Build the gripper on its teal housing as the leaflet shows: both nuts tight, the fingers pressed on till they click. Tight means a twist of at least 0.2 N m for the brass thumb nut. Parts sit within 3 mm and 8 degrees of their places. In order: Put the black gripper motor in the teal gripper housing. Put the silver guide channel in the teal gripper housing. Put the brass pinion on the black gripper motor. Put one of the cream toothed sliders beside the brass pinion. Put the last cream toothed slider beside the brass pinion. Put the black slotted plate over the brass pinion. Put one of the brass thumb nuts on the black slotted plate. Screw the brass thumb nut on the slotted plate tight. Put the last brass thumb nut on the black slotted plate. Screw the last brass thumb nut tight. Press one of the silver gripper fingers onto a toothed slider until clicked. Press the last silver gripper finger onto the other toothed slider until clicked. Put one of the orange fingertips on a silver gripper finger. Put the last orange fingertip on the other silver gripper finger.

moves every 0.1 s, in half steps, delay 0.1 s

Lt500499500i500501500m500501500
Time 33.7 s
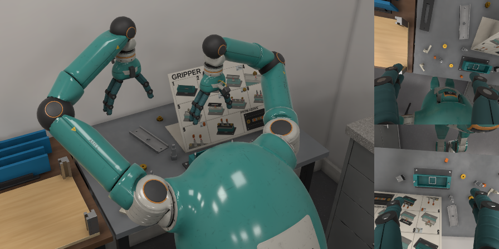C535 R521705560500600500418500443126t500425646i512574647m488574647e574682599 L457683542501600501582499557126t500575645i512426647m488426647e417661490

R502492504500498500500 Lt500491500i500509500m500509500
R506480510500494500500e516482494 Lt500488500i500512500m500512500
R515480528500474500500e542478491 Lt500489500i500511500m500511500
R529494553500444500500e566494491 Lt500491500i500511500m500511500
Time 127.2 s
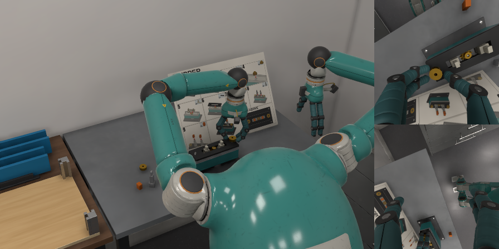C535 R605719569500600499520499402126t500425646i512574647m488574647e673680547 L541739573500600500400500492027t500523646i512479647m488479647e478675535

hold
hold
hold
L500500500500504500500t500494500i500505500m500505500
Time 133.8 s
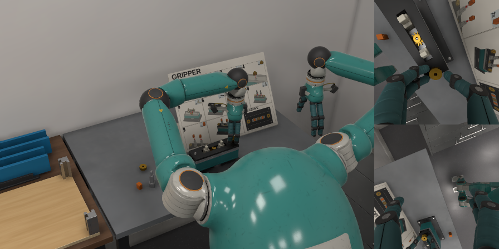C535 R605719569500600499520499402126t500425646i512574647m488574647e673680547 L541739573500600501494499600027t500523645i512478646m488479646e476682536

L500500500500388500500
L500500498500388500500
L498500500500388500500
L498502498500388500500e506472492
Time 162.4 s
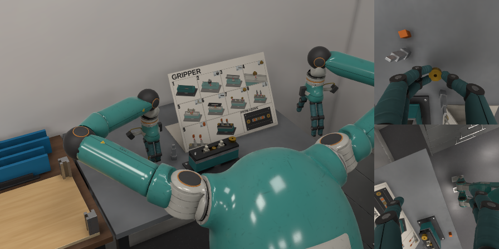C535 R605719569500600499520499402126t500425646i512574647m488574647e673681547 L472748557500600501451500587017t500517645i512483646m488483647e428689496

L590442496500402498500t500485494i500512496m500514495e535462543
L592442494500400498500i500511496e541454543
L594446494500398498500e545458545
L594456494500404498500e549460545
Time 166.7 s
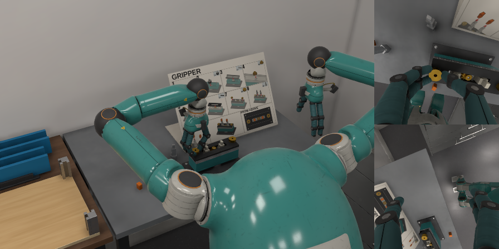C535 R605719569500600500520499402126t500425646i512574647m488574647e673681547 L508740555499600497585503552016t500517645i512483646m488484646e445689520

L500500498500616500500e504506504
L500500498498614500500
L500498498500614500500
L500500498500616500500
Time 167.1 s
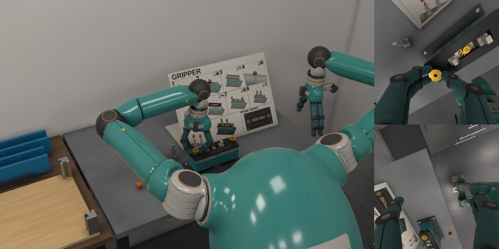C535 R605719569500600500520500402126t500425646i512574647m488574647e673681547 L509740555497600499595503469016t500517645i512483646m488484647e445692521

L500500500498616500500
L498498500498614500500
L498498500500614500500e494508496
L498500500500616500500
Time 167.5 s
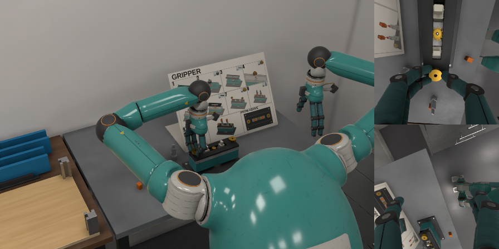C535 R605719569500600500520499402126t500425646i512574647m488574647e673681547 L508740554497600501538502407016t500517645i512484646m488484646e445696521

L498498500500616500500
L498498502500614500500
L500500502500614500500e498508498
L500498502500608500500
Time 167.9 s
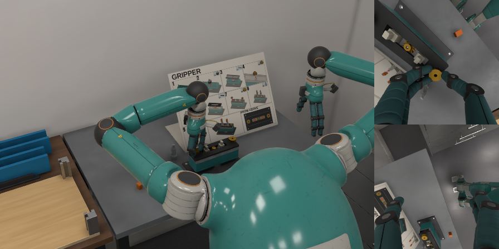C535 R605719569500600500520500402126t500425646i512574647m488574647e673681547 L508740554499600503454503411016t500517645i512484646m488484646e443698520

L500498502498568500500
L500498502498524500500
L502498500500504500500
hold
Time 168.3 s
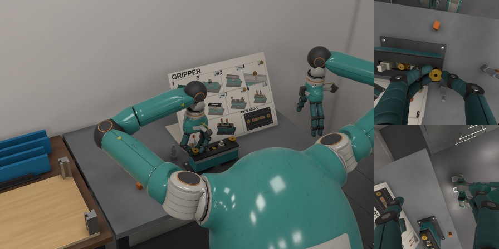C535 R605719569500600500520499402126t500425646i512574647m488574647e673681547 L507740554501600503416502446016t500517645i512484646m488484646e443700520

Lt500488496i500508497m500510497
L502498500500496500500t500496499i500503499m500503499
L502498500500494500500t500501500i500499500m500499500
L500500500500492500500t500502500i500498500m500498500
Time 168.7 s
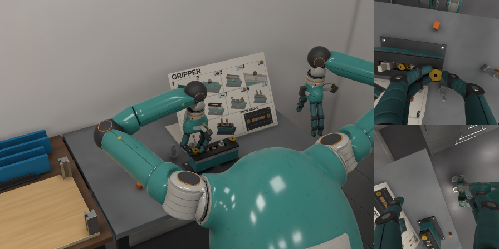C535 R605719569500600500520499402126t500425646i512574647m488574647e673681547 L508740554501600503416502445017t500518646i512484646m488484647e443700520

L500498500500484500500t500503499i500496500m500497500
L500496500500448500500t500503499i500496500m500496500
L502494500500410500500i500497500e500476498
L502496500498392500500i500499500e502456496
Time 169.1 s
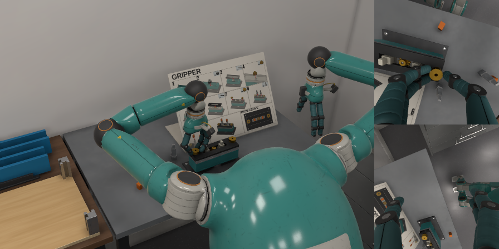C535 R605719569500600500520500402126t500425646i512574647m488574647e673681547 L508739555500600503429502430023t500521645i512480646m488481647e443699520

L502498500498388500500i500499500
L502500500500386500500
L502500500500388498500e504484500
L500502500500388498500
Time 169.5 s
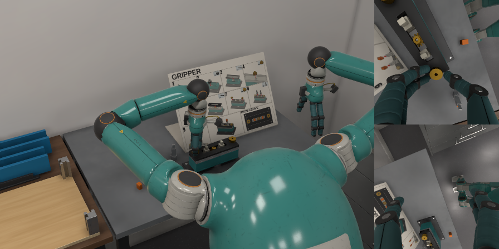C535 R605719569500600500520499402126t500425646i512574647m488574647e673681547 L508739555498600501504501400026t500522645i512479646m488479647e444692520

L500500500500388500500
L500500500500388500500
L502500502502388498500e502482496
L500500502502386498500
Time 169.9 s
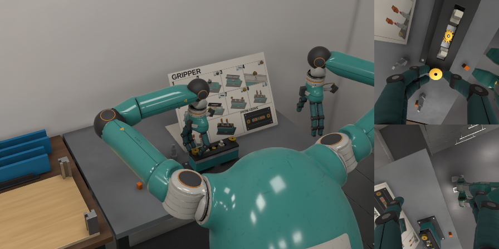C535 R605719569500600499520499402126t500425646i512574647m488574647e673681547 L508739554499600500577501437027t500522645i512479646m488479647e444690519

L498500502502386500500
L500500502502388500500
L500500500502388498500e500482494
L500500500500388498500
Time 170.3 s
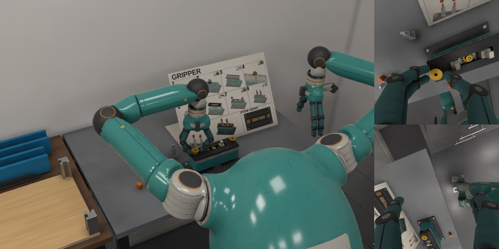C535 R605719569500600500520500402126t500425646i512574647m488574647e673681547 L508739555499600500599501517027t500522645i512479646m488479647e444686518

L500500500500388500500
L498500500500388500500e504482496
L498498502500388500500
L498500500500388500500
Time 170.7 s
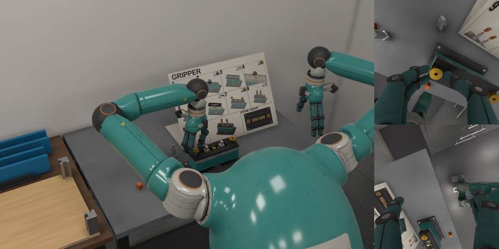C535 R605719569500600499520499402126t500425646i512574647m488574647e673680547 L508739555500600500553500585027t500522645i512479646m488479647e444683517

L500500500500388500500
L500500500500388502500e504480496
L498500500500388502500
L498500500502388500500
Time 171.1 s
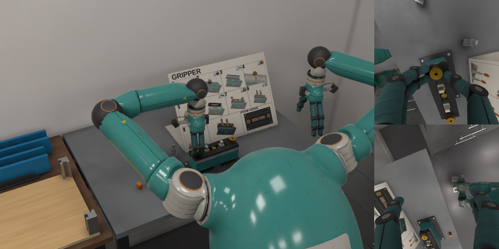C535 R605719569500600500520500402126t500425646i512574647m488574647e673681547 L508739555500600500472500596027t500522645i512479646m488479647e445679516

L498500498502388500500e502480492
L500500498500388500500
L500500498500388500500
L500504500500386500500
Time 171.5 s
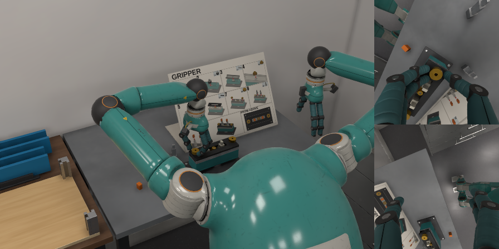C535 R605719569500600500520499402126t500425646i512574647m488574647e673681547 L508739555500600500409500542027t500522645i512479646m488479647e445675515

L500506500500394500500e506482496
L500504500500436500500
L500502500500478500500
hold
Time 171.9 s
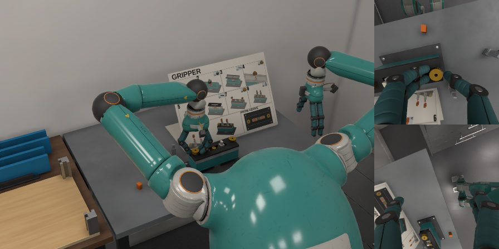C535 R605719569500600500520500402126t500425646i512574647m488574647e673681547 L508740555500600500404500474027t500522645i512479646m488479647e446672514

hold
L500500500500504500500t500497501i500503501m500505500
L500500500500506500500t500496501i500504501m500506500
L500500500500508500500t500496500i500504500
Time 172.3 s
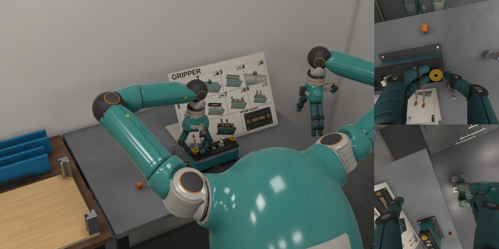C535 R605719569500600500520499402126t500425646i512574647m488574647e673681547 L508740555500600500404500473026t500522645i512479646m488479647e446672514

L500500500500510500500t500494500i500506500m500506500
L500500500500522500500t500499499i500506499m500501499
L500500500500538500500i500503500
L500500500500570500500t500493497i500504498m500506497
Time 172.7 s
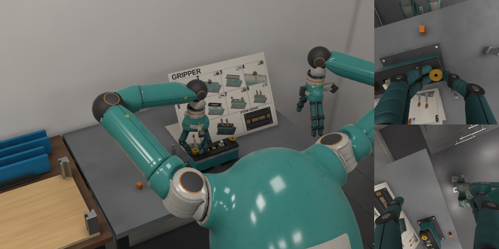C535 R605719569500600500520499402126t500425646i512574647m488574647e673681547 L508740555500600500401500483019t500519646i512483647m488483648e446673514

L500500500500602500500t500487496i500508497m500510497
L500500502500616500500t500487495i500509496m500510497e496514504
L502500502500618500500t500487495i500509496m500510497
L502500500500616500500t500486495i500511496m500511497
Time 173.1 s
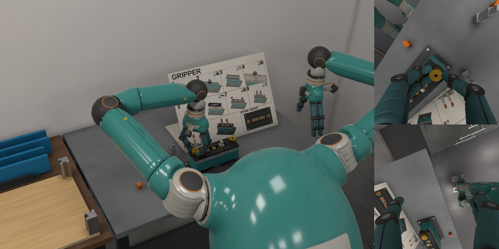C535 R605719569500600500520500402126t500425646i512574647m488574647e673681547 L508740555500600500413500549017t500518645i512484647m488484646e445676515

L502500500498616500500t500485494i500512496m500512496
L502500500498618500500t500484493i500512495m500513495e500514506
L502500500500618500500
L502500500500618500500
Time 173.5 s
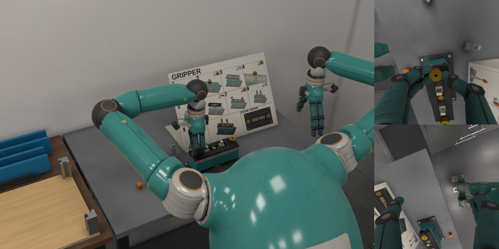C535 R605719569500600499520499402126t500425646i512574647m488574647e673680547 L508740555500600500482500598016t500518645i512484646m488485647e445680516

L502500500500618500500
L502500500500618500500e496514502
L502498498500618500500
L502500498498618500500
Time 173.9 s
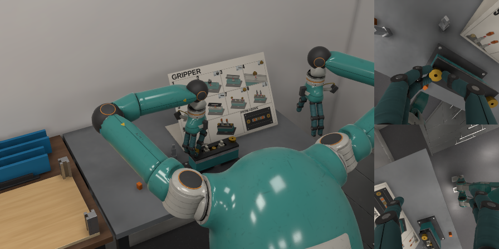C535 R605719569500600499520499402126t500425646i512574647m488574647e673680547 L508740555500600500565500576016t500517645i512484646m488485646e444684517

L500500498498618500500
L500500498500618500500e498512502
L500500498500618500500
L500500500500618500500
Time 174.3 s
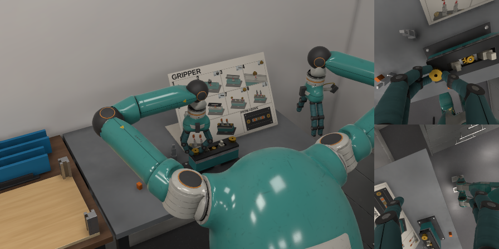C535 R605719569500600500520500402126t500425646i512574647m488574647e673680547 L508740555500600500600500498016t500517645i512484646m488485646e444687518

L500500500500618500500
L500498500500616500500e498510502
L500500500498616500500
L500500500498618500500
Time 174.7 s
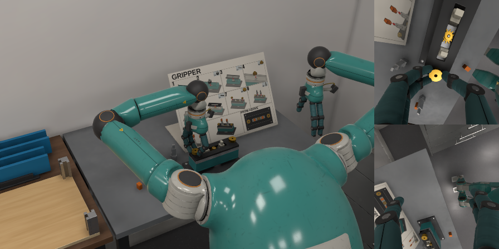C535 R605719569500600499520499402126t500425646i512574647m488574647e673680547 L508740555500600500562500421016t500517645i512484646m488485646e444691519

L500500500500618498500e500514502
L500500500500618498500
L500500500500618500500
L500500502500618500500e504508504
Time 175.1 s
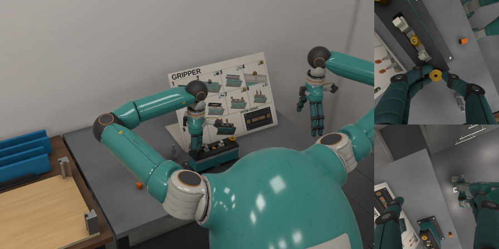C535 R605719569500600500520500402126t500425646i512574647m488574647e673681547 L508740554500600500478500402016t500517645i512484646m488485646e443694519

L500500502498610500500
L500498502500568500500
L502500500500524500500
L502500500t500486494i500510496m500511496
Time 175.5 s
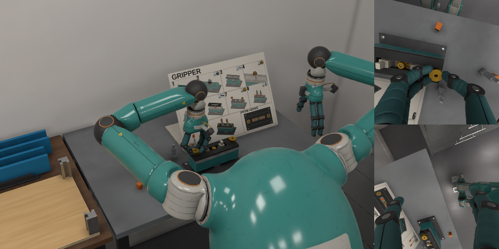C535 R605719569500600500520500402126t500425646i512574647m488574647e673681547 L508740555500600500418500442016t500518645i512484646m488485646e443696520

Lt500484494i500512496m500512496
Lt500488496i500509497m500509497
L502498500500496500500t500496499i500503499m500503499
L502498500500494500500t500501500i500499500m500499500
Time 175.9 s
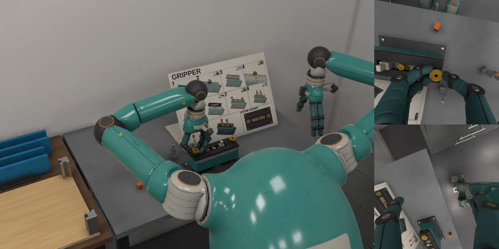C535 R605719569500600500520499402126t500425646i512574647m488574647e673681547 L508740555500600500418500443016t500518645i512485646m488485646e444696520

L500500500500492500500t500502500i500498500m500498500
L500498500500484500500t500503499i500496500m500496500
L500496500500448500500
L500494500500410500500i500497500
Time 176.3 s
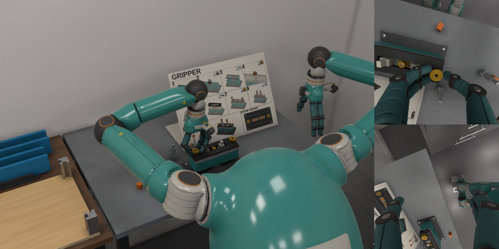C535 R605719569500600499520499402126t500425646i512574647m488574647e673681547 L508740555500600500425500434022t500521645i512482646m488482647e444696520

L500496500500392500500m500497500e502482498
L500498498500388500500i500498500
L500500498500388500500t500500501
L502500500500388500500t500501501e500484498
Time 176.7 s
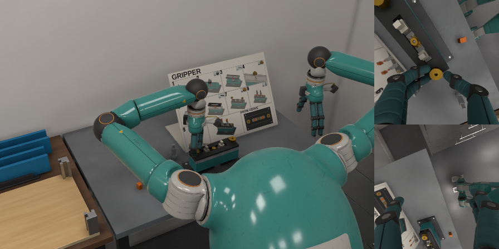C535 R605719569500600500520500402126t500425646i512574647m488574647e673681547 L508739554500600500496500400026t500522645i512479646m488479647e444693519

L502500502500388500500
L500500500502388500500
L500502500500388500500
L500500500500386500500e502480496
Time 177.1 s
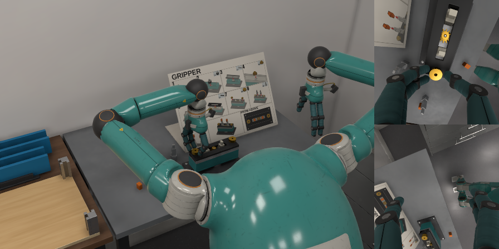C535 R605719569500600500520499402126t500425646i512574647m488574647e673681547 L508739555500600500572500431027t500523646i512479646m488479647e444690519

L500500502500388502500
L500498502500388500500
L500500502500388500500
L500500500502388500500e502484496
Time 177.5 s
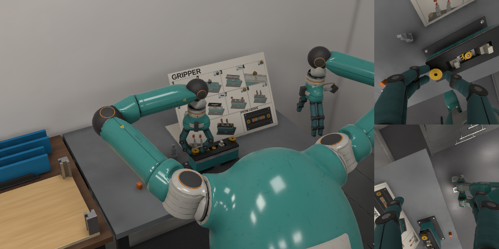C535 R605719569500600500520500402126t500425646i512574647m488574647e673681547 L508739555500600500600500508027t500523646i512479646m488479647e444687518

L500500500502388500500
L500500500500388500500
L500500502500388500500e504478496
L498500502500388500500
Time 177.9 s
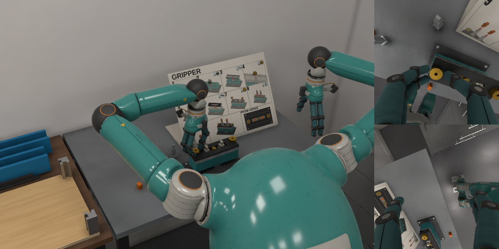C535 R605719569500600500520500402126t500425646i512574647m488574647e673681548 L508739555500600500560500580027t500523646i512479646m488479647e444684517

L498500500500388500500
L498500500500388500500
L500498500500388500500e504478494
L500500500500388500500
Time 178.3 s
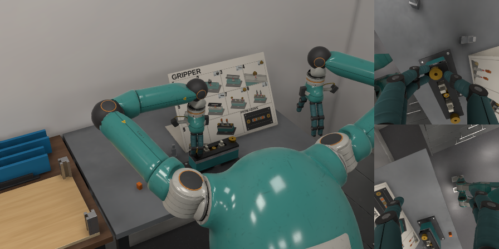C535 R605719569500600499520499402126t500425646i512574647m488574647e673681547 L508739555500600500480500598027t500523646i512479646m488479647e445680516

L498500500500388502500
L498500498500388500500
L500500498500388500500
L500500498500388500500e506478494
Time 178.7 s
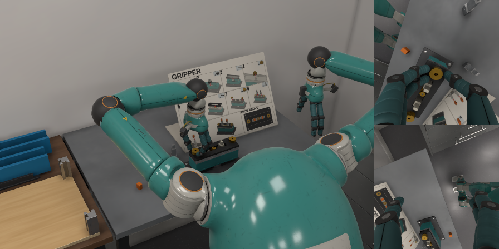C535 R605719569500600499520499402126t500425646i512574647m488574647e673681547 L508739555500600500413500550027t500523646i512479646m488479647e445676515

L500504500502388500500
L500506500500396502500
L500506498500434500500
L500502500
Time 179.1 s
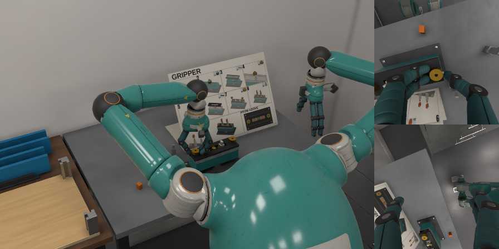C535 R605719569500600500520500402126t500425646i512574647m488574647e673681547 L508740555500600500403500475027t500523646i512479646m488479647e446672514

L498500500500496500500
hold
hold
L500500500500504500500t500495500i500504500m500504500
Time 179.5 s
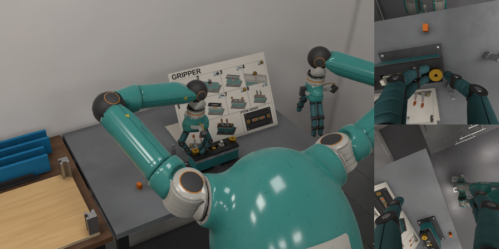C535 R605719569500600500520500402126t500425646i512574647m488574647e673681547 L508740555500600500405500470027t500523646i512479646m488479647e446672514

L500500500500508500500t500494500m500505500
L500500500500508500500i500504500m500505500
L500500500500510500500i500504500m500505500
L500500500500522500500t500500499i500505500m500501500
